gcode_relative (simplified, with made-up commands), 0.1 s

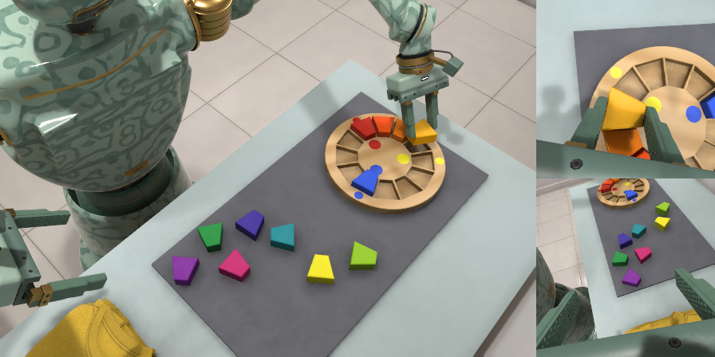R 444 -187 1012, 8 77 -63, 100 -6 5, 110. L 538 473 846, 51 -14 -85, -25 -97 1, 43. Base. Camera 825 -171 1600, -43 36 -83, 64 77 0

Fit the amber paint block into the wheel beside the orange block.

T2 G91 G1 X-0.7 Y0.6 Z-4.0 A0.0 B0.0 C0.0 S34.8
